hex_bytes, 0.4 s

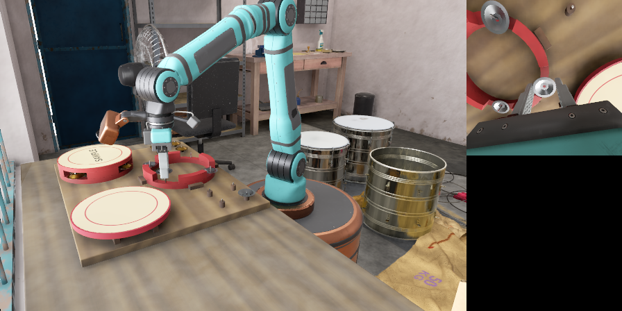R -184 354 835, 0 100 0, 16 0 -99, 42. Camera 424, 0 35 94, 100 0 0

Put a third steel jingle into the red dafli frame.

80D7FA8F5800800800A21
